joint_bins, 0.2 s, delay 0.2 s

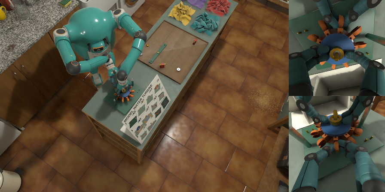R joints 116 30 -104 122 -146 89 36, 486 26 56, 82 7 -57, 8 -100 0, 6, tips 0 -13 146, 12 10 147, -12 10 147. L joints 122 36 -102 72 -65 74 155, 559 32 76, 0 0 -100, -16 99 0, 36, tips 0 27 129, 12 -25 131, -12 -26 131. Torso joints 441. Base. Camera 1248 -169 1520, -37 20 -91, 44 90 2

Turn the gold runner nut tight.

128 128 128 128 128 128 128 0 128 128 128 128 128 128 128 128 128 128 128 128 128 128 128 128 68 128 126 128 128 131 128 128 129 128 128 128 128 128
